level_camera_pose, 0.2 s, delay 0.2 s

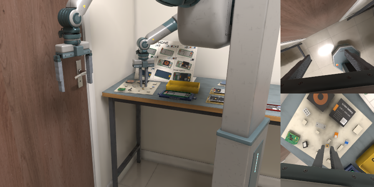R 18 497 1549, 0 100 0, 97 0 24, 21. L -261 316 992, 0 100 0, 63 0 77, 128. Base. Camera 534, 0 34 94, 100 0 0
R504624637500600500597500524021 L435579498500600500563500577128 B500500500

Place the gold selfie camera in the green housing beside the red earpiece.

R504626637500600500597500524021
